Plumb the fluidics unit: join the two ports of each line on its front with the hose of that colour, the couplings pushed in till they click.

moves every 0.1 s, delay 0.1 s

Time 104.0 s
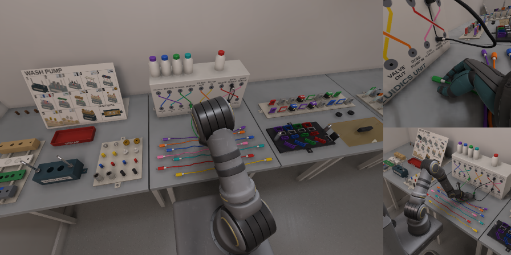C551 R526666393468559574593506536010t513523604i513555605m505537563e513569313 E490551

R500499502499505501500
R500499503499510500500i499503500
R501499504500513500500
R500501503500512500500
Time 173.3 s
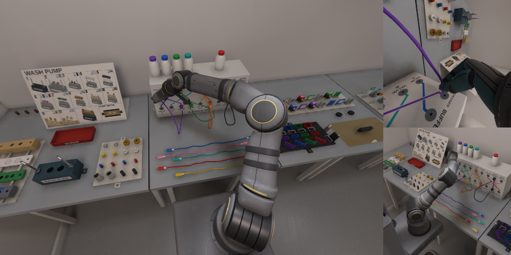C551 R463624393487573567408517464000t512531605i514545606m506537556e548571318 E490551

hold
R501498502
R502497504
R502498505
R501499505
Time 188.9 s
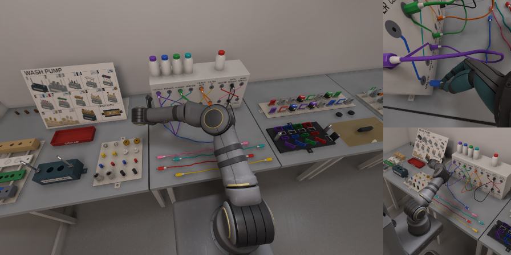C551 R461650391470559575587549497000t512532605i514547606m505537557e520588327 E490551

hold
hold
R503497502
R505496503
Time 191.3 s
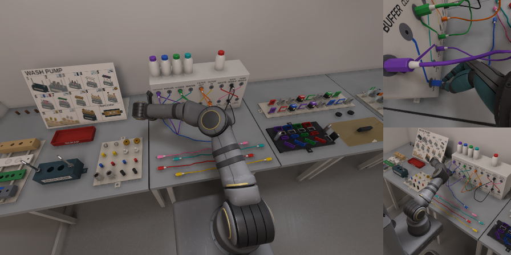C551 R460649397470559575587549497000t510534604i513548606m505537555e518590328 E490551

hold
R500502509
R500502510
R500502513
R499501515
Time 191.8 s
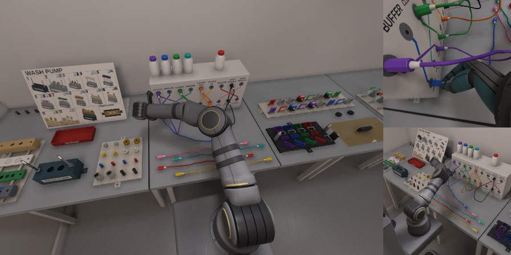C551 R460649398470559575587549496000t509534604i513549606m505537555e518590329 E490551

R499501515
R499500514501500500500
R500501511
R500501507
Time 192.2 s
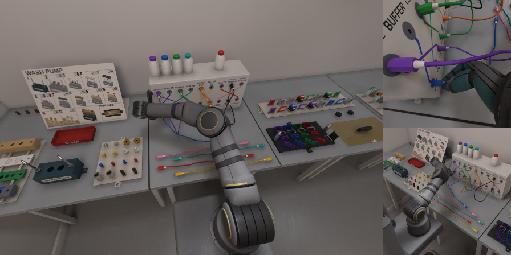C550 R460649399470559575587549496000t508535604i513550607m505537555e517591329 E490551

R501501501
R502501498
R502501498
hold
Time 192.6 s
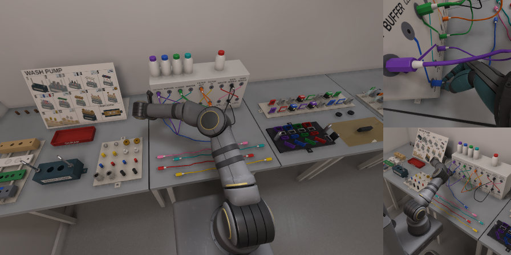C551 R461649398470559575587549497000t509534604i513549606m505537555e518590328 E490551

hold
Rt503506498
Rt503504499i501492498
Ri501493498m500500501
R501498498t503501499i501496498m500500502
R501495496t503495500i500503499m500498503
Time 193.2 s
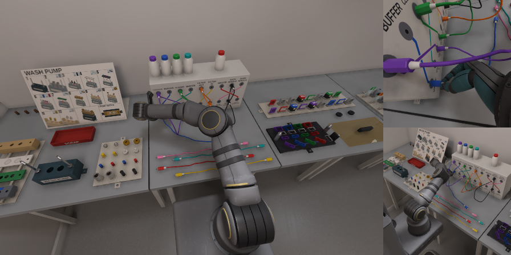C551 R461649397470558575587549497000t510533605i513547606m505537555e519590328 E490551

R502491492500499500500t502491500i499508499m500500505
R503487488501498501500t501491500i499509499e511490499
R504485484503496502500i499507500m500501504
R504483480505493503500i500503500m500500502
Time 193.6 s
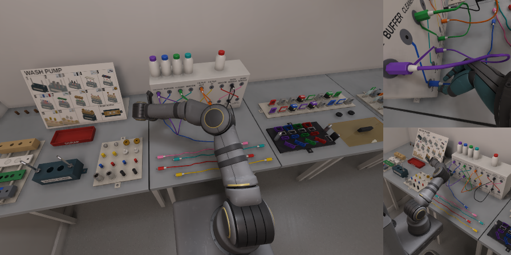C551 R461646394468558575587549498008t513525604i513554605m505537560e521587327 E490551

R503481479507488504500
R503480479508484506500m500500501
R504479481508482507500
R506478481507481507500
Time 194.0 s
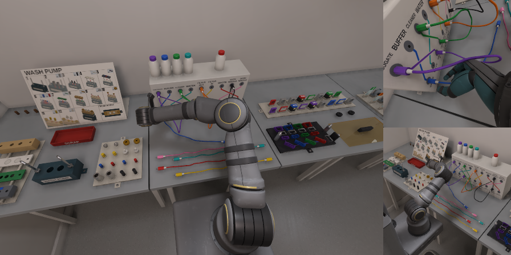C551 R462640387454549574583554515010t513523604i513556605m505536562e529579325 E490551

R509477480507480507500
R512478478506479506500e544477478
R515479474505478505500
R516482471504478504500
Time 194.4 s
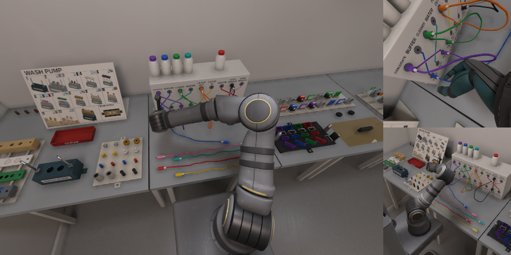C551 R464632380434539564572558539011t513523604i513556605m505537562e543570319 E490551

R518484470503478502500
R519487471501478499500
R521490476499479496500e537491467
R522494481497480493500e531494470
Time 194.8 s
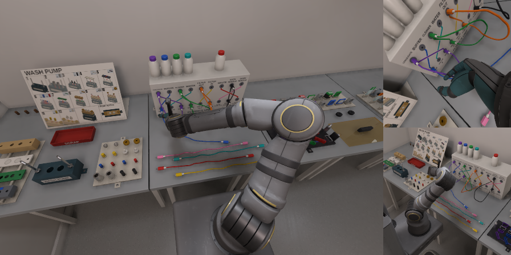C551 R470626369419536546558557557011t513523604i513556605m505537562e557564308 E490551

R523497487495482490500e525496474
R523499491494483487500e520499479
R522500493493484486500
R522501494493484485500
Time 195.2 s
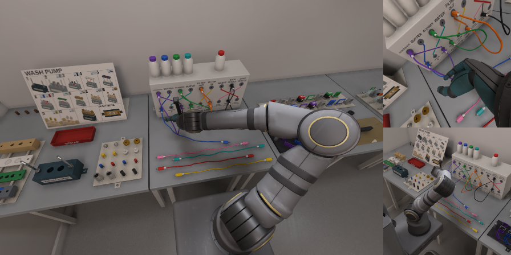C551 R477626363417549526552554566011t513523604i513556605m505537562e567563298 E490551

R522502494493484484500
R523503494493484484500
R523502493493484484500
R523503493493485483500
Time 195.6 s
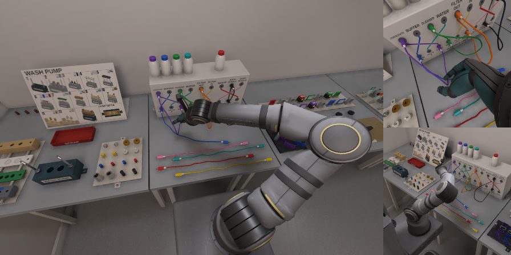C551 R485627360424565506549550571011t513523604i513556605m505537562e573566297 E490551

R523502493493485483500
R522503493493485483500
R523504492494485483500
R523506492495485483500
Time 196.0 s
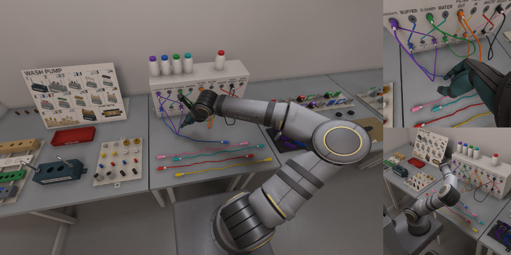C551 R494628357439578488546547576011t513523604i513556605m505537562e576570297 E490551

R523509492495485483500
R523511492495485482500
R524512492496486482500
R524513492496486482500
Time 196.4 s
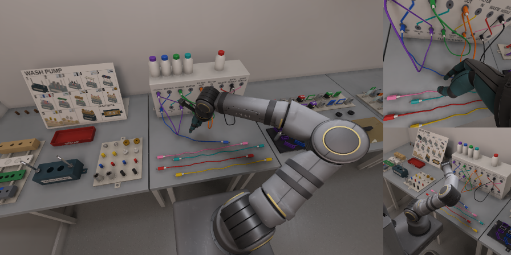C551 R502632354460588474541542581011t513523604i513556605m505537562e577570298 E490551

R524513491497486482500
R524514491497486481500
R524514491497487481500
R525515491498487481500
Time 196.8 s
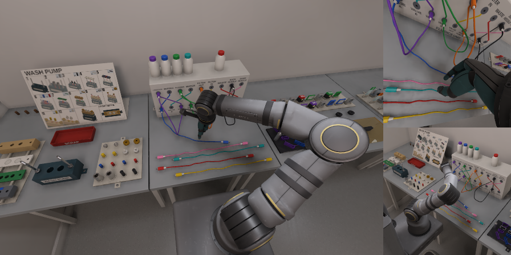C551 R511637350485593467535537586011t513523604i513556605m505537562e575569298 E490551

R527516489498487482500
R529517488499486482500
R531519487500486482500
R532520487501486481500
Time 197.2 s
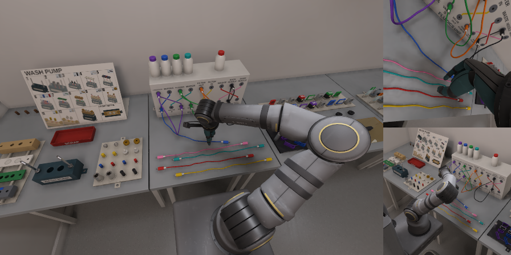C551 R522643347511593464529531591011t513523604i513556605m505537562e574567297 E490551

R531520489502486481500
R529519492502487481500
R522518500503487482500
R514516509504486482500
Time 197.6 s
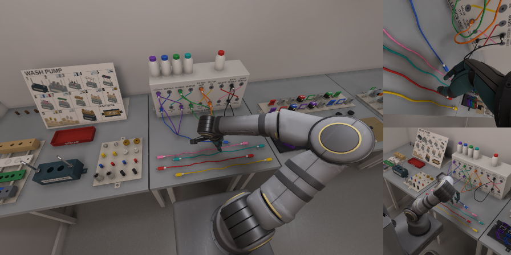C551 R533649343537588471519524595011t513523604i513556605m505537562e572564294 E490551

R505514522505486483500
R498512532506485484500
R494511537507486485500e478512534
R493510537508487487500e481515532
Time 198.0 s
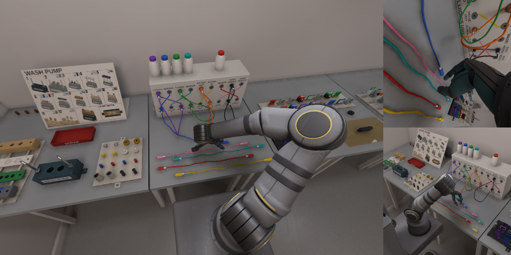C551 R536654351558580484507515599011t513523604i513556605m505537562e565563301 E490551

R494510530507490490500e486515526
R497509523505493492500
R501508513503496496500
R503507507
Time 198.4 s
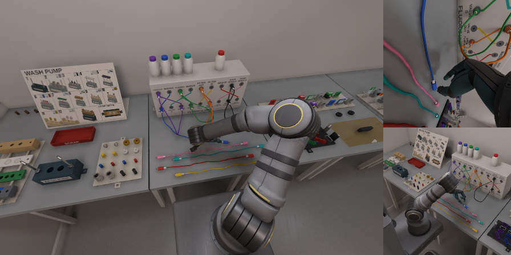C551 R534657361569573496497508600011t513523604i513556605m505537562e559568311 E490551

R503505502501499500500
R502503501
hold
hold
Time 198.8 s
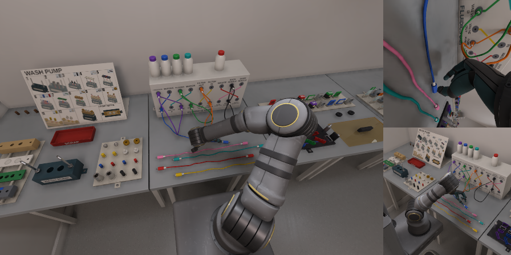C551 R535659362569572498496507600011t513523604i513556605m505537562e559569312 E490551

R501500500
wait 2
R502502500
R504506500
R507510500
R508514500500501500500
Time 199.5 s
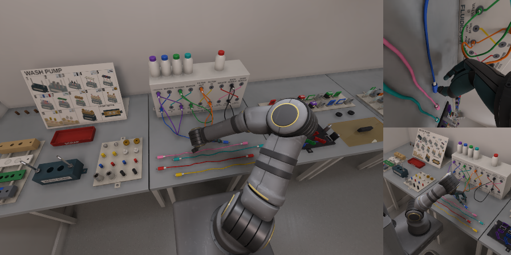C551 R536660362569572498496506600011t513523604i513556605m505537562e559570312 E490551

R507515500
R505514500
R503509500
R502506500
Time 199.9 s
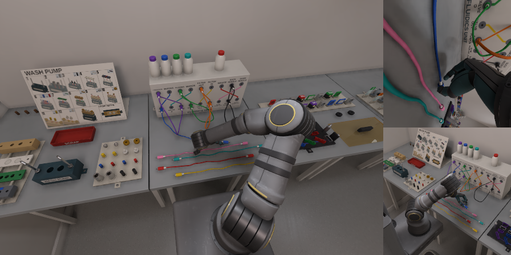C551 R538665362569572498496506600011t513523604i513556605m505537562e560572314 E490551

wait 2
R502502500499500500500
Ri500500501
hold
Rt500502500i500499500
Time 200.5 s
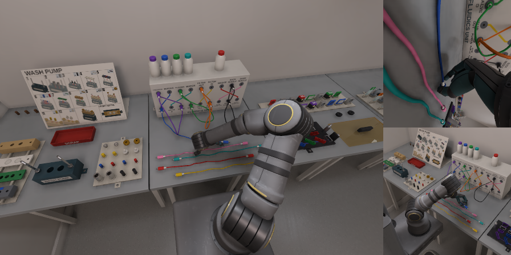C551 R538666363569572498496506600010t513523604i512555605m505537562e560573315 E490551

Rt500504500i501495500
Rt500504500
R501502499t500504500
Rt500504500i501493500
Rt500504500
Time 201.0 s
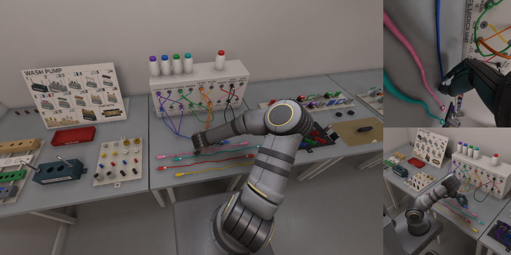C551 R538665363569572498496506600006t513527604i513554606m505537562e560573315 E490551

Rt500504500i501492499
Rt500504500i502490499
Rt500504500i502490498
Rt500504500
